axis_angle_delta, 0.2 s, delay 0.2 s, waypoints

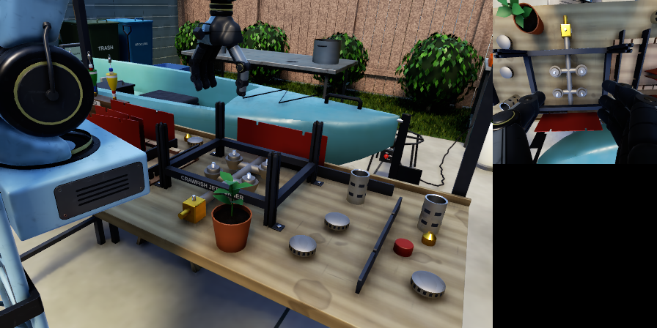R 549 120 330, 0 -1 -100, -15 99 -1, 101, tips 0 -67 176, 30 57 178, 0 57 178, -30 57 178. Base. Camera -96 -614 544, 65 63 -42, 71 -71 3

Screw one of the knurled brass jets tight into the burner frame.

position: -4.8 6.1 -1.8; rotation: 0.09 0.04 1.00 5.1; gripper: 7.0; thumb: 0.0 1.5 0.0; index: 0.0 -1.8 0.0; middle: 0.0 -1.8 0.0; ring: 0.0 -1.8 0.0
base: 0.1 0.0 0.0
